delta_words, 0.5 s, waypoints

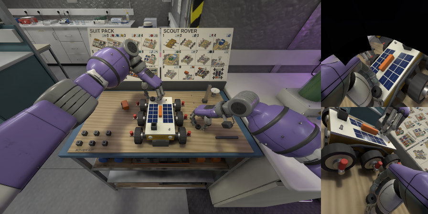R 182 448 330, 2 100 -1, -70 2 71, 30, tips 15 25 125, 23 71 125, 6 70 126, -10 40 66. L -38 362 428, 0 100 1, -94 -1 35, 35, tips 15 -22 125, 23 -72 125, 7 -72 126, -10 -40 66. Base. Head 0 45. Camera 1322, 0 70 71, 100 0 0

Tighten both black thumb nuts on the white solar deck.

R down 7 tipaway 0 close 14t500504499i500490500m500494499r500500501 L right 0 open 1t500500500i500500500m500499500r500500500 B500500500
